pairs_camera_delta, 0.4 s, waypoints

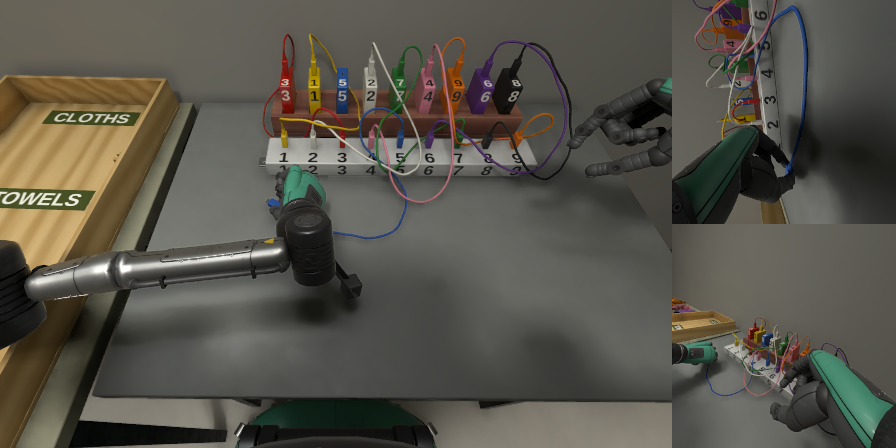R 304 -84 386, -58 43 69, -33 -90 28, 13, tips 15 27 125, 15 67 126, 7 43 74, -10 40 66, -21 39 60. L -96 -33 554, -67 2 74, -50 72 -47, 1, tips 15 -35 124, 16 -59 126, 6 -44 69, -10 -40 60, -21 -40 54. Base. Head 0 48. Camera 462, 0 -55 -83

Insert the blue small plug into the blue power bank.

R: position x=+0 y=+0 z=+0 grip=+1 thumb thumb_x=+0 thumb_y=+0 thumb_z=+0 index index_x=+0 index_y=+0 index_z=+0 middle middle_x=+0 middle_y=+0 middle_z=+0 ring ring_x=+0 ring_y=+0 ring_z=-1 little little_x=+0 little_y=+0 little_z=+0 | L: position x=+0 y=-9 z=-14 rotation rx=-0.1 ry=-0.1 rz=-0.1 grip=-1 thumb thumb_x=+1 thumb_y=-5 thumb_z=-1 index index_x=+1 index_y=+7 index_z=-2 middle middle_x=+0 middle_y=+0 middle_z=-3 ring ring_x=-1 ring_y=-2 ring_z=-1 little little_x=+0 little_y=-1 little_z=-2 | base forward=+0 left=+0 turn_left=+0.0 | head pan=-0.1 tilt=-0.1
